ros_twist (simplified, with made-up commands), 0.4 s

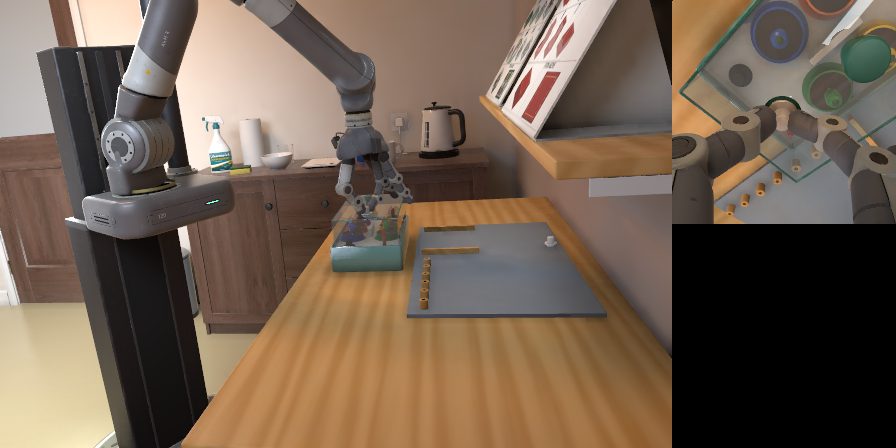R 406 336 143, 0 1 -100, 24 97 1, 6, tips 0 -17 175, 30 108 170, 0 12 175, -30 102 174. Base. Camera 1184 -564 422, -67 69 -26, 73 68 -9

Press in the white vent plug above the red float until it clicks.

twist: {linear: {x: 0.000, y: 0.002, z: 0.043}, angular: {x: 0.00, y: 0.00, z: 0.00}}
gripper: {position: 0.000}
thumb: {thumb_x: 0.000, thumb_y: 0.000, thumb_z: -0.003}
index: {index_x: 0.000, index_y: 0.000, index_z: 0.000}
middle: {middle_x: 0.000, middle_y: -0.003, middle_z: -0.003}
ring: {ring_x: 0.000, ring_y: 0.000, ring_z: 0.000}
cmd_vel: {linear: {x: 0.000, y: 0.000}, angular: {z: 0.000}}
